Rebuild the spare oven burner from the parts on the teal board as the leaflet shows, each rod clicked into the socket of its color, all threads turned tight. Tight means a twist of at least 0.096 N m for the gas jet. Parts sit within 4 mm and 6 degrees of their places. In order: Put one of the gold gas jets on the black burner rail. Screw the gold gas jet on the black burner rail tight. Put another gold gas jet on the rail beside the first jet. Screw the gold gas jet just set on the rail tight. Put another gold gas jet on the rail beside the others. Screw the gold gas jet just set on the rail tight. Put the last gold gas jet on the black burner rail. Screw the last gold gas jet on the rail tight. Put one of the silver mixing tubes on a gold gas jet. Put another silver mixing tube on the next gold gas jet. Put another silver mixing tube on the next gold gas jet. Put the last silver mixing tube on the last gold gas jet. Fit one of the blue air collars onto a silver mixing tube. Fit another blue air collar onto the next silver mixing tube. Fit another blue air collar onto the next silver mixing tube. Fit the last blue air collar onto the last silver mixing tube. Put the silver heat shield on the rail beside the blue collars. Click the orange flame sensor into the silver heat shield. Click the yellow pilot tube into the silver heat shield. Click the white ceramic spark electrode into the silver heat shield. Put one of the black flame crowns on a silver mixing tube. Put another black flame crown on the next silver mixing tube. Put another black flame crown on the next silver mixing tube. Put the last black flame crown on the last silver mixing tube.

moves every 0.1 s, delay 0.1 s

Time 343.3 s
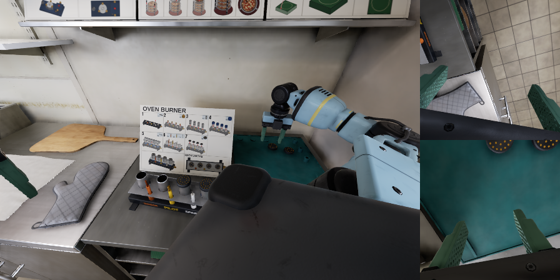C536 R575606391498600500597501475063e611560323 L423555272500600501442500418110e407505197 E445536

R529525542e484496521
R523529536501501499500
R516529528
R509528519
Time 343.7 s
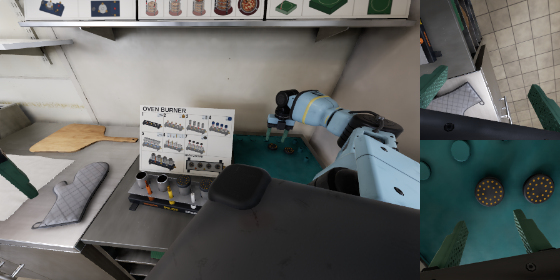C536 R586618406499600499597501474063e604558332 L423555272500600501442500418110e408505197 E445536

R504524511
R501518506
R499511503
R499505501
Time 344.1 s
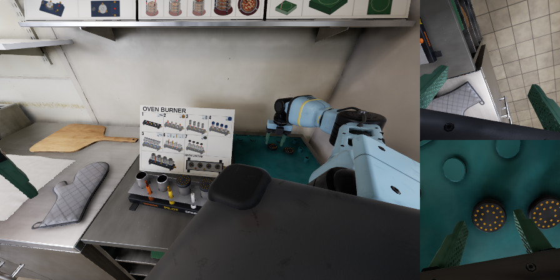C536 R587627409499600500597501474063e601557335 L423555272500600501442500418110e408505197 E445536

hold
hold
R500502500
R500506500
R500509501
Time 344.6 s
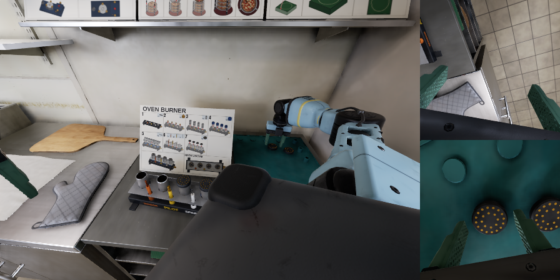C536 R587628409499600500597501474063e601557335 L423555272500600500442500418110e408505197 E445536

R500509501
R500507500
R500504500
R500502500
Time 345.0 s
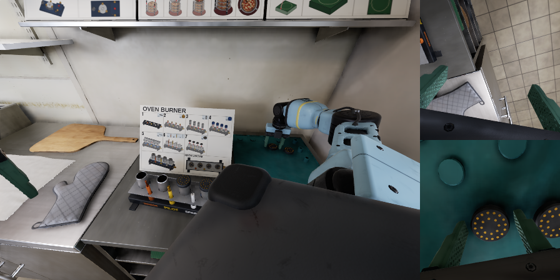C536 R587631409499600500597501474063e600557336 L423555272500600500442500418110e408505197 E445536

hold
hold
R500500500500500500460
R500500500500500500460
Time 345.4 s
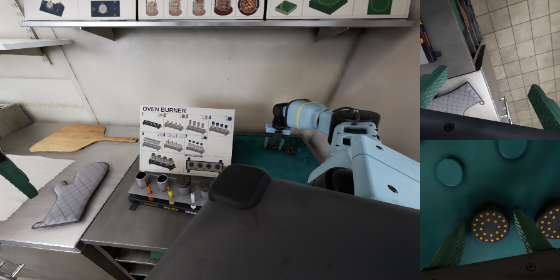C536 R587632410499600500597501474060e600557336 L423555272500600500442500418110e408505197 E445536

R500500500500500500460
R500500500500500500460
R500500500500500500490
R500500500500500500490
R500500500500500500490
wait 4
R499489499
R497478497
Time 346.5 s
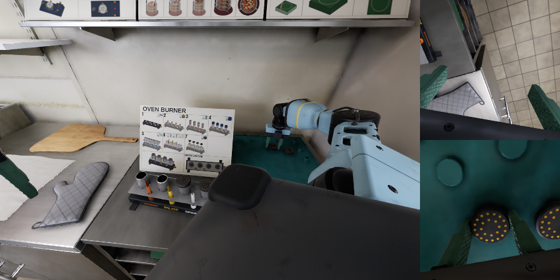C536 R587631409499600500597501474049e600557335 L423555272500600500442500418110e407505197 E445536

R494468489
R489462481e517505482
R482462471e518508479
R474466463
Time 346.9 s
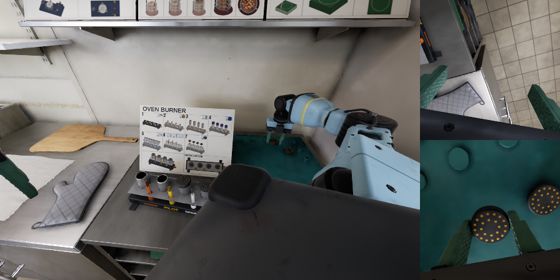C536 R584617403499600501597501474049e607559328 L423555272500600500442500418110e407505197 E445536

R468472458499499500500
R463477456
R459482457499499501500e507504490
R455485459e502503497
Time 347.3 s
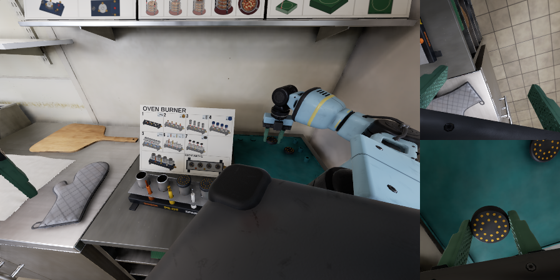C536 R570605385500600501597500475049e613560321 L424555272500600500442500418110e408505197 E445536

R452488462e496501505
R450491463499499500500e491498512
R448493466e488495517
R445493469499499501500e481490524
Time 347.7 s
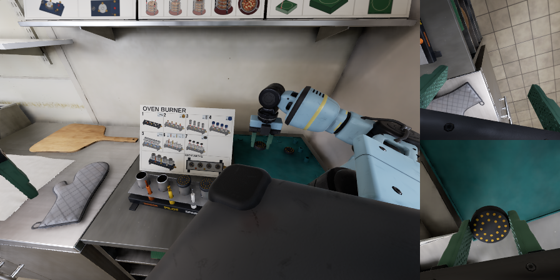C536 R549600369500600501597500476049e610559325 L424555272500600500442500418110e408504197 E445536

R444495471e475489529
R443495473499499500500e469488532
R442495475
R442495477499499500500
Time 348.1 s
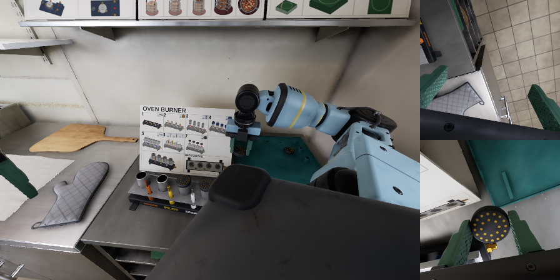C536 R525597357500600501597500477049e597553339 L424555272500600500442500418110e408505197 E445536

R441495479499498501500
R442495480
R441495481e444481524
R441495482e440480519
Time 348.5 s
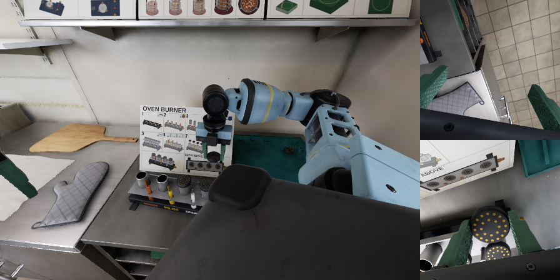C536 R500595348500600500598500479049e573545351 L424555272500600500442500418110e408505197 E445536

R442497482500499500500
R443500482
R448503484
R456507487
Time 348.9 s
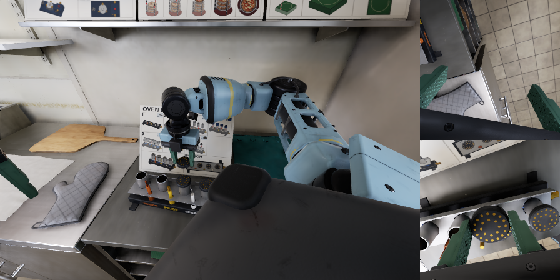C536 R475595341500600500598500480049e547541356 L423555272500600500442500418110e408505197 E445536

R467513490e466498499
R477517493
R488515497
R495512499
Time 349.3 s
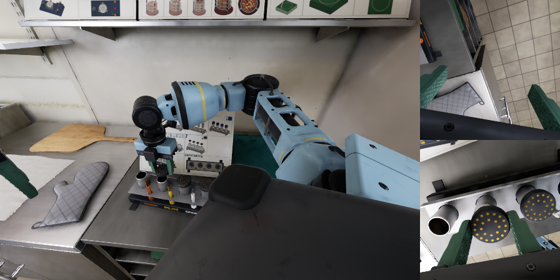C536 R462600336500600500598500480049e536541356 L424555272500600500442500418110e408505197 E445536

R499508500
hold
hold
hold
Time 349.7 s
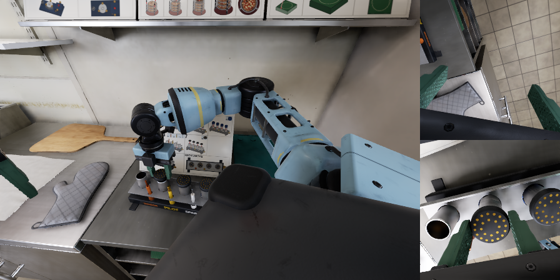C536 R461603336500600500598500480049e535542356 L424555272500600500442500418110e408505197 E445536

hold
R500500500
R500502500
R500504499
R500505500
R500505500
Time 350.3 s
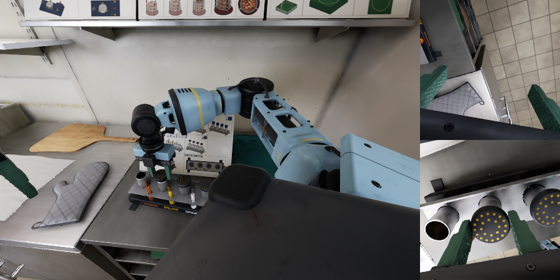C536 R461605336500600500598500480049e535543356 L424555272500600500442500418110e408505197 E445536

R500505500
R501505500
hold
hold
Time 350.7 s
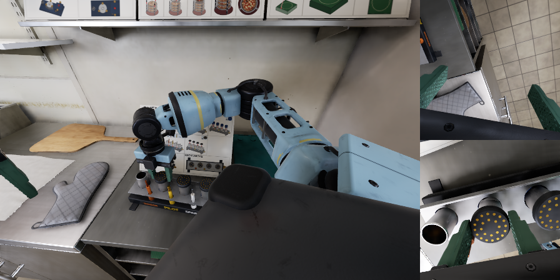C536 R461607336500600500598500480049e535544356 L424555272500600500442500418110e408505197 E445536

hold
R500500500500499500511
hold
hold
hold
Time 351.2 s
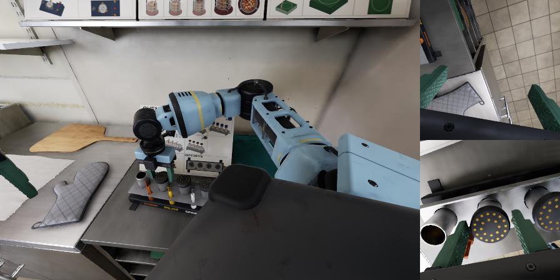C536 R461607336500600500598500480060e535544356 L424555272500600500442500418110e408505197 E445536

R500495500
R500484500
R505475501
R513472503
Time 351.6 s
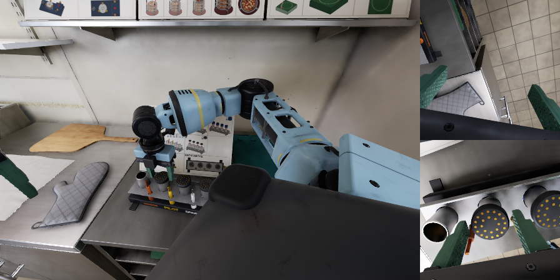C536 R461602336500600500598500480060e537542356 L424555272500600500442500418110e408505197 E445536

R527475507500501500500
R543481511e545496500
R554488515e556500497
R558495516
